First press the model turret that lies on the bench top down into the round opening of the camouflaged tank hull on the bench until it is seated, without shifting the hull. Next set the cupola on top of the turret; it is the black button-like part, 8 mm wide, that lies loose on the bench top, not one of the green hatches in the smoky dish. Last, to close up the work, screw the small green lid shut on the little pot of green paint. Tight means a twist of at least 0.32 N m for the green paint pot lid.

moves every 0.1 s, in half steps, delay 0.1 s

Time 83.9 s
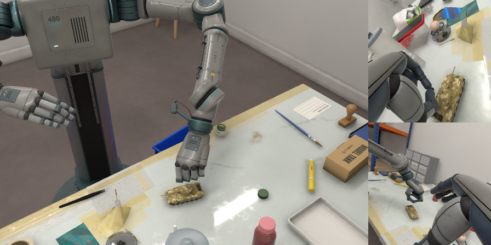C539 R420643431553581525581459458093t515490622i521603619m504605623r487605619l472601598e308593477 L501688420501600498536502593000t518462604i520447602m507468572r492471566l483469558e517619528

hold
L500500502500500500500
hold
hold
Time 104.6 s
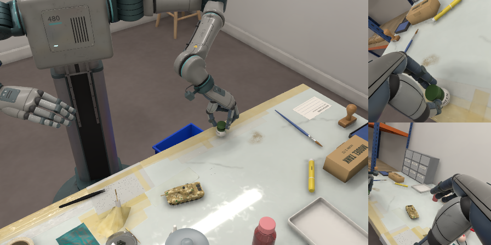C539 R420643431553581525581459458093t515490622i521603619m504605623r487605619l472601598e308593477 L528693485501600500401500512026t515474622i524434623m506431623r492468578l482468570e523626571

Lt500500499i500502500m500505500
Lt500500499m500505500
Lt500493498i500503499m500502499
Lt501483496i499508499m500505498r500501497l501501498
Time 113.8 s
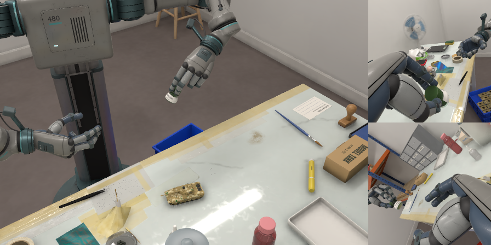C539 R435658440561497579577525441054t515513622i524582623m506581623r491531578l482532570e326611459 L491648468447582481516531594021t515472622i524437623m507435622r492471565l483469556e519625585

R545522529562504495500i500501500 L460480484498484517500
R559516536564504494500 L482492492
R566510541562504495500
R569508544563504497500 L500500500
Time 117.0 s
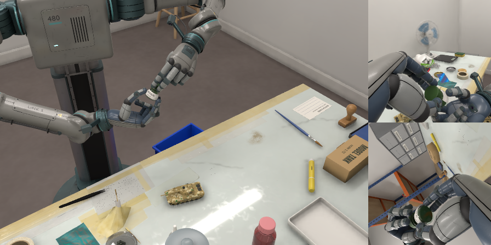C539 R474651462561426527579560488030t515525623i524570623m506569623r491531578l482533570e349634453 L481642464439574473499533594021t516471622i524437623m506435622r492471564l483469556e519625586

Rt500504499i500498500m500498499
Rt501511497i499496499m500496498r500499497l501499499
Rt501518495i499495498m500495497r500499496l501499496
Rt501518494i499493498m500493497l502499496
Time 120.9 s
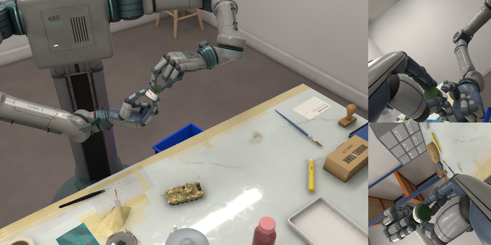C539 R474651462561426527579560488018t512531621i524568623m506560621r492529565l483531557e349634453 L481643464439574473567567532018t517471622i522438623m506436622r492471565l484469557e523621567

Rt500515493i499486496m500494498 L500500502493508497500t505470487i499512496m499521492
R500498500t497508498i500490498m500497500r500500498l501500500 L500502500493508497500t514474489i499503498m497525488e502504489
Rt494488509i502505502m501508507r499503513l499501514 L500502500493510495500t516472489i499502499m495533485
Rt495490508i502501501m501507507 L500500500493510495500t517472488
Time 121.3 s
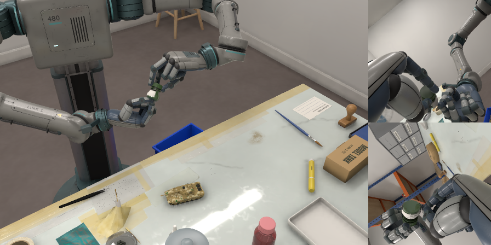C539 R474652462561426527579561489000t520551614i522558622m506547616r492529565l484531556e348634453 L481643464439574472570567524009t501464619i523451619m510429625r492471565l484469557e523621565

Rt496492506i501497499m501505505
Rt498499502m500498501 Lt513468486i499505498
Rt499498501i500499500m500501500 Lt511468486m497526489
Rt500482500i501512501m500515500 Lt509473489i499503499m497523490
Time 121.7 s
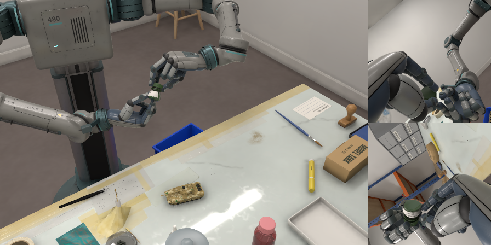C539 R474651462561426527579561489000t515542622i524558622m507554623r491532578l482532570e348634453 L481643464439574473573566518012t510467621i523448620m508432625r492471565l484469557e524621563

Rt500473500i500520501m500528500 L500500500t507477491i499502499m496522491
Ri500522500m500523500 Lt508480493i499500500m494521492
Ri499519499 Lt506482494m498520492
Ri499507499m500504500 Lt503483495i500501500m499519493
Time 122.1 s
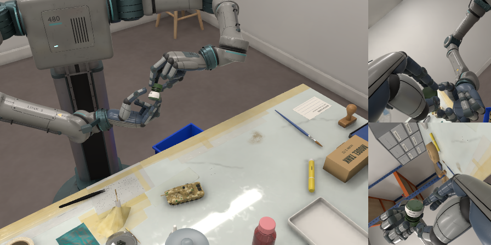C539 R474651462561426527579561489041t515520622i524576624m507576623r491532578l482532570e348634453 L481643464439574473573566518014t515467622i523445621m506431625r492471565l484469557e524621563

Ri500500499 Lt500485495i500501500m500517493
Ri500496500 Lt498486495i500499500m500516494
hold
hold
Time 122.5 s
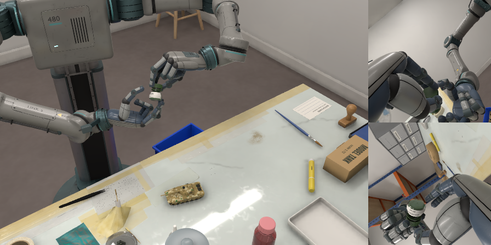C539 R474651462561426527579561489050t515515622i524582623m507580623r491532578l482532570e348634453 L481643464439574473573566518014t517468623i524445621m505432625r492471565l484469557e524621563

hold
hold
L502498500502504502500
L504496501505508505500
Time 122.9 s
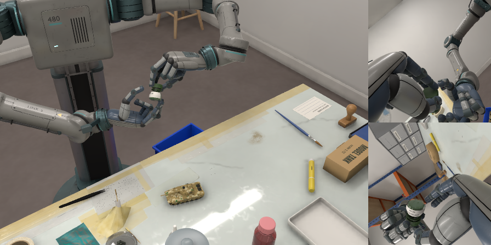C539 R474651462561426527579561489050t515515622i523580623m507580623r491532578l482532570e348634453 L481643464439574473573566518015t516468623i523445621m506432625r492471565l484469556e524621563

L506496501512512508500
L508496498517516511500
L508494498517518513500
L508492498517520513500
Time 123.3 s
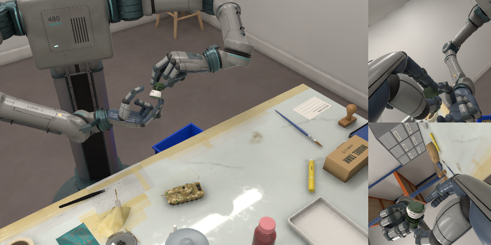C539 R474651462561426527579561489050t515515622i523580623m507580623r491532578l482532570e348634453 L482641465432572487570569518015t516468623i523445621m506432625r492471565l484469557e524619555

L508492500517520513500t498485495i501498501
L506494501517520513500
L508494498519520512500
L508494498519520512500
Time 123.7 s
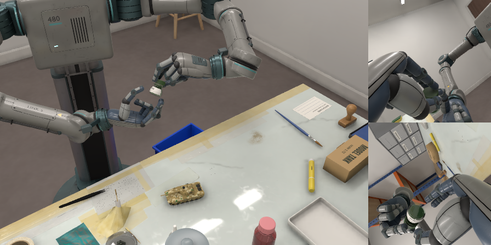C539 R474651462561426527579561489050t515515622i523580623m507580623r491532578l482532570e348634453 L484640466425566504566573517015t516469623i524444621m506432625r492471565l484469557e523619548

L506496499517520513500
L506496501517518513500
L504496501514514509500
L504496499508510507500t498489496i500498500m499514495
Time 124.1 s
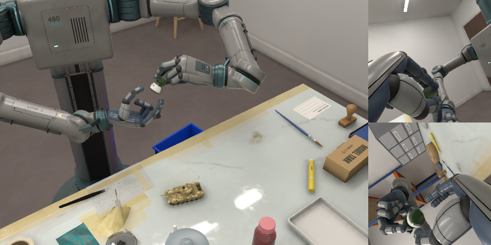C539 R474651462561426527579561489050t515515622i523580623m507580623r491532578l482532570e348634453 L485638466421557523561577518015t515469623i524444622m506432625r492471565l484469556e521620538

hold
L500500500502502500500
Lm500515494
L500500500500500500500
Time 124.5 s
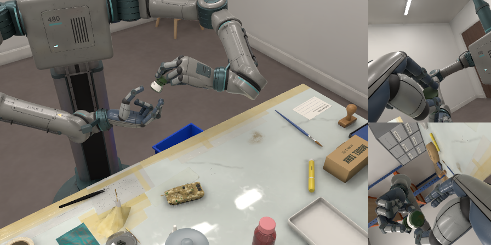C539 R474651462561426527579561489050t515515622i523580623m507580623r491532578l482532570e348634453 L486638466421554529560578518017t515470623i524443622m506433625r492471565l484469557e520621535

Rt500503500i500497500m500497500
R504494501
R509488504t500499500i500502500m500499500
R511482506t500504500i500499500m500497500r500499498l500501500
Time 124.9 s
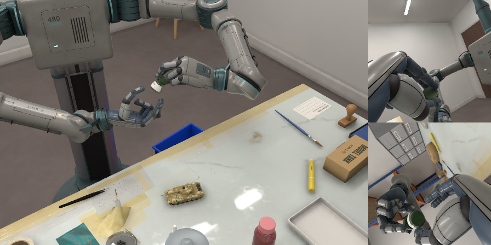C539 R474651462561426527579561489046t515517622i523578623m507578623r491532578l482532570e349634453 L486638466421554529560578518017t514470623i524443622m506433624r492471565l484469557e520621535

R513478505t500501500m500499500r500499499l500501501
R511482506t500503500i500496500m500497500l500501500
R510486506t500507499i500494500m500496499r500499496l501499498
Rt500499500i500499500m500501500r500500499l500500501 Lt500487496m499513495
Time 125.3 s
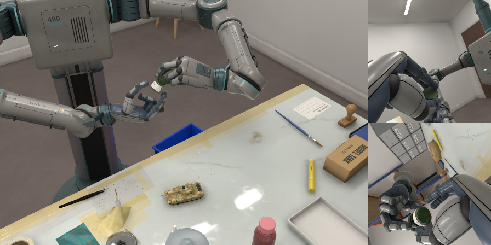C539 R477647463561426527579561489043t515519622i523578623m507576623r491531578l482533570e350633453 L486638466421554529560578518017t514470623i524443622m506433624r492471565l484469557e520621535

R502498500i500501500r500500501
hold
R500500500
Rt500505500i500493500m500495500 Lm500514495
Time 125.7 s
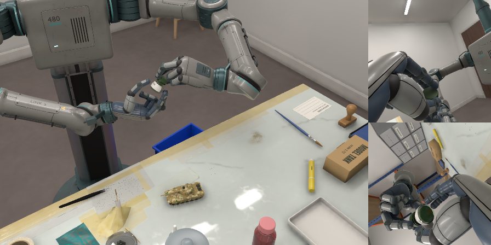C539 R478646464561426527579561489043t515518622i524577623m507577623r491531579l482532570e350632453 L486638466421554529560578518017t515470623i524443622m506433624r492471565l484469556e520621535

Rt500505500r500500499
R500500498i500492500m500495500
Rt500504500i500492500m500495500
Ri500493500m500495500
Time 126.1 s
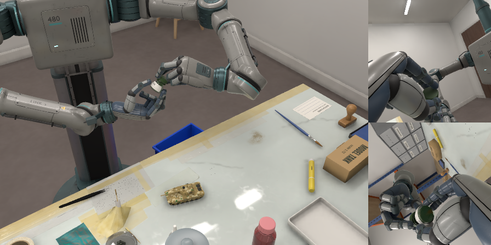C539 R478646464561426527579561489033t515523622i524570623m507572623r491531578l482532570e350632453 L486638466421554529560578518017t515470623i524443622m506433624r492471565l484469557e520621535

Rt500504500i500498500m500495500
Rt500499500m500495500
Rm500495500
Rt500504499i500494499m500499499
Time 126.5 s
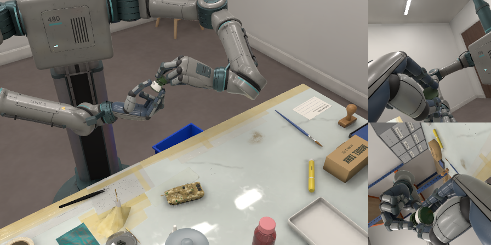C539 R478646464561426527579561489028t515524622i524567624m507567623r491531578l482532570e350632453 L486638466421554529560578518017t515470623i524443622m506433624r492471565l484469557e520621535

Rt501511498i499491499m500497499r500499497l501500498
Rt501516496i499490498m499495497r500499496l502499496
Rr500499496
Rt501515496i499490498m500493498r500499496l502499496
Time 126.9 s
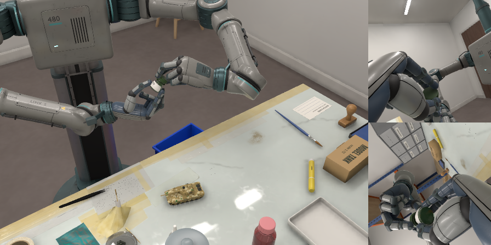C539 R478646464561426527579561489026t515525622i524565623m506565623r491530576l482532568e350632453 L486638466421554529560578518017t514470623i524443622m506433624r492471565l484469557e520621535

R500500500t502515496m500494498r500499496l501499496
Rr500499496 Lt501487496i499500500
Ri498490498r500499496l501499496
Rt502516496r500499496l501500496
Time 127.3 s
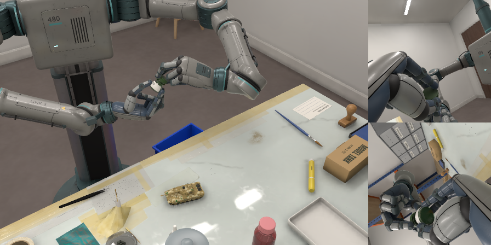C539 R478646464561426527579561489025t515525622i525565623m506565623r492529572l483530563e350632453 L486638466421554529560578518017t515470623i523443622m506433624r492471565l484469557e520621535

Ri498489498m500493498r500499496
Rt502517495r500499496l500500498
Rr500499496l500500498
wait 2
Rt503517495r500501497l500501499 Lt501493498m500507498r500500499
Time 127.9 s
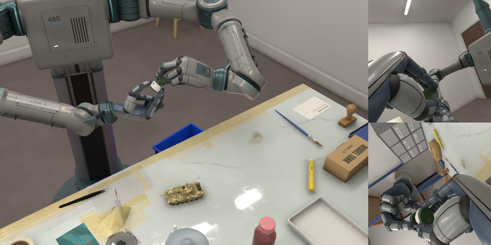C539 R478646464561426527579561489025t515525622i524564623m506565623r492528565l483531557e350632453 L486638466421554529560578518017t515470623i523443622m506433625r492471565l484469557e520621535

Lt499500500m500499500r499500500l501500500
Lt500502500i500498501m500498500r499500500l499500500
Lt500504500i500496501m500496500r500500499l499500500
Lt501509499i500488501m500492499r500500503l500500502
Lt501513499i501478500m500486498r500499505l500500508
Lt500509499i500478499m500492498r500499506l500501508
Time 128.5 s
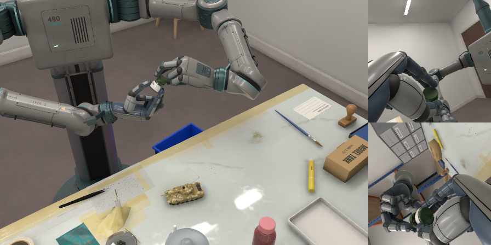C539 R478646463561426527579561489025t515524622i524564623m506564623r492529565l483531556e350632453 L486638466421554529560578518031t515476623i523435623m506426624r492471566l483469557e520621535

Li500489499m500498499l500500506
Lt500501500i500498500r500499503l500500506
Li500503501r499499503
Lr499499503l500500504
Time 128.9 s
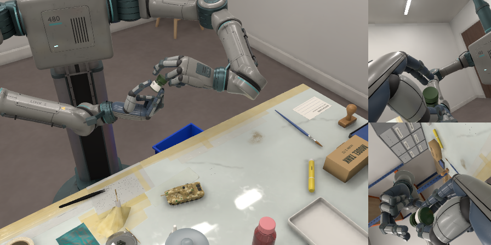C539 R478646464561426527579561489025t515524622i524564623m506564623r492529565l483531556e350632453 L486638466421554529560578518048t515483622i523420623m506421623r492470573l482469565e520621535

Lr499499503l500499502
Lr500499503l500499502
Ll500499502
L498500502498496498500l500499502
L498498502497490497500l500499502
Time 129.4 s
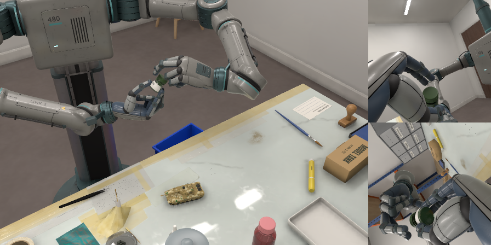C539 R478646463561426527579561489025t515524622i524564623m506564623r492529565l483531556e350632453 L486638466421554529560578518047t515483622i523422623m506421623r491468577l482469569e520621535

L499496504494482493500
L499498504492474490500
L499498504489468486500
L499498504486468485500
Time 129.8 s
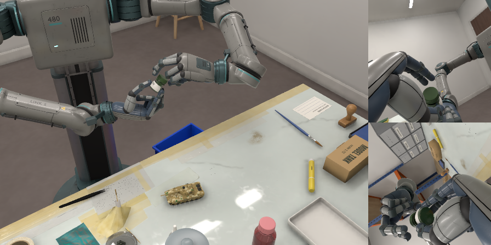C539 R478646463561426527579561489025t515524622i524564623m506564623r492529565l483531556e350632453 L485638466422562510562574525046t515483622i523422623m506421623r492468578l482468570e523619547

L499498504487468487500
L497498503489466486500
L497498503489468486500
L497498505489468486500
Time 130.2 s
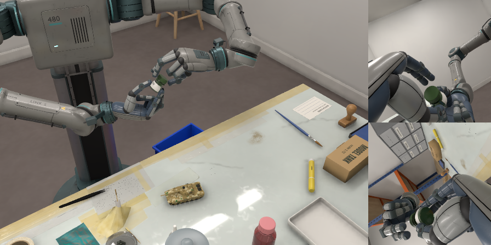C539 R478646463561426527579561489025t515524622i524564623m506564623r492529565l483531556e350632453 L485638466428569489563570533046t515483622i523422623m506421623r492468578l482468570e524619558

L497498505489470488500
L498498502492478492500
L498498502495486495500
L500500500
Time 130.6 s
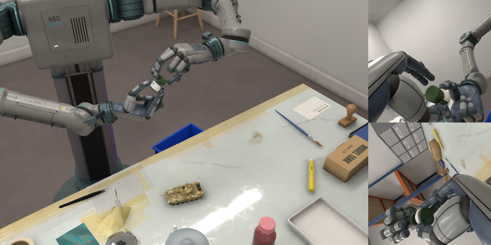C539 R478646464561426527579561489025t515524622i524564623m506564623r492529565l483531556e350632453 L485638466438573471561568540046t515483622i523422623m506421623r492468578l482468570e523622571

L500500500
hold
hold
L500502500t500496500i500506500m500505500
L502502498
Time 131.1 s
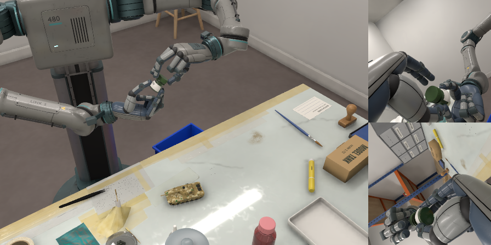C539 R478646464561426527579561489025t515524622i524564623m506564623r492529565l483531556e350632453 L485638466439573470561568541045t515483622i523423623m506422623r492468578l482468570e522622572

L502502498m500505500
Lt500496500m500503500
Lt500501500i500501500m500501500
Lt500495499i500503499m500503499r500501499l501500499
Lt500498500i501500500m500501500r500501500l501500501
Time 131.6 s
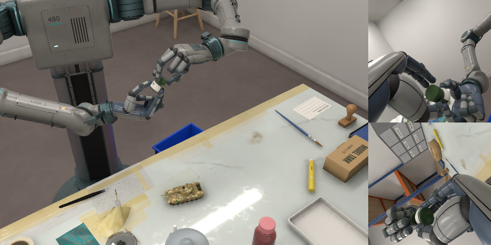C539 R478646464561426527579561489025t515524622i524564623m506564623r492529565l483531556e350632453 L485638466439573470561568541035t515479622i523429623m506428623r492468578l482468570e522622572

Lt500495499i500502499m500502499r500501499l501500500
Lt500493498i500503499m500503499r500501496l501500498
Lt499500500i500499500m500499500r499500500l500500501
Rt503517495i498490498m500495498r500500498l501500501 Lt500498501i500501501m500503501r500500501
Lt500499501
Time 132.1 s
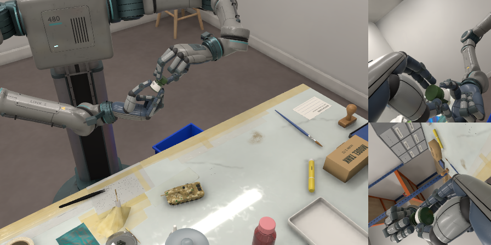C539 R478646464561426527579561489025t515524622i524564623m506564623r492529565l483531556e350632453 L485638466439573470561568541027t515473621i524431622m506430622r491469576l482468569e522622572

Lt500497500i500504500m500504500
Lt500496500i500507500m500505500
Lt500501500i500507499m500505500
Lt500501500i500504500m501500500
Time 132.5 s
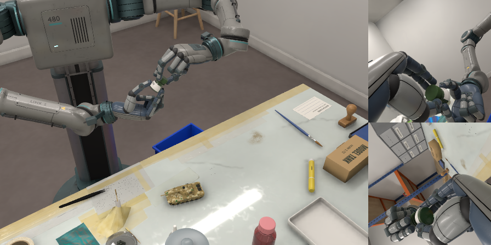C539 R478646464561426527579561489025t516524622i524564623m507564623r492528564l483531556e350632453 L485638466439573470561568541024t515473622i524434623m506433623r492469579l482468571e522622572

Lt501494498i500501499m500502498r500500498l501499499
Lt501486496i499503499m500504498r500501496l501500497
Lt501485496i499505499m499506498l502501496
Lr500501496l502501496
